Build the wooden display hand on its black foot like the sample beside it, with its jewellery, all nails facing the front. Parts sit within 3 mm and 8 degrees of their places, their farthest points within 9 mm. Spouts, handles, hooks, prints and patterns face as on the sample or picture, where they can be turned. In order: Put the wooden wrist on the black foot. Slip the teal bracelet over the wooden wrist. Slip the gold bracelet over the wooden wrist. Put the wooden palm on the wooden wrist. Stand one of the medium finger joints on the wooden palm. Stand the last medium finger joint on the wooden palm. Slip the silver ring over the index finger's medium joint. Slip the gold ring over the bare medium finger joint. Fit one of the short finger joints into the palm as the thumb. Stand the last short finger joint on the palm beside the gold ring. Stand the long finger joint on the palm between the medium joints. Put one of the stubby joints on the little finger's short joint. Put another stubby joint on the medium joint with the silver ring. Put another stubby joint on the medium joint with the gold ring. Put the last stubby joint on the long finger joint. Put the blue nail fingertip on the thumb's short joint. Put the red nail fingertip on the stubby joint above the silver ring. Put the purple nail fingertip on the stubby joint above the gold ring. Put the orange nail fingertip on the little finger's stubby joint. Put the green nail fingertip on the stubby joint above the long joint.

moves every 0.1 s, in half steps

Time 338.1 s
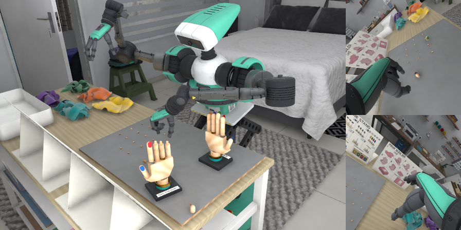C526 R417583576499600501429500430096t515488623i521606624m504606625r487607622l472604602e430599649 L482651513498600503583503445024t515480625i515426625m506457575r490460566l478461559e584599478

L486528534500538503500
L486532531500540503500
L487536527500540503500
L491538523500538503500
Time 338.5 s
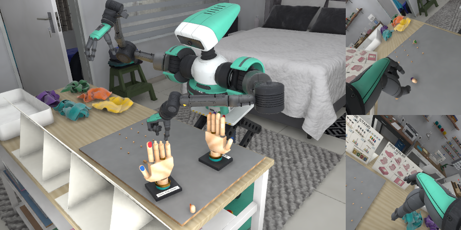C526 R417583576499600501429500430096t515488623i521606624m504606625r487607622l472604602e430599649 L479657519497600504564505424024t515480625i515426625m506457575r490460566l478461559e575603477

L494538517500534503500
L497536511501528501500
L499532507501518501500e479508501
L499524504500510500500e492504500
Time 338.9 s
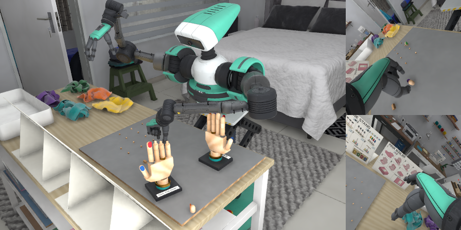C526 R417583575499600501429500430096t515488623i521606624m504606625r487607622l472604602e430599649 L478664521497600505550506414024t515480625i515426625m506457575r490460566l478461559e569608477

L500514500e497500500
L500510500
hold
hold
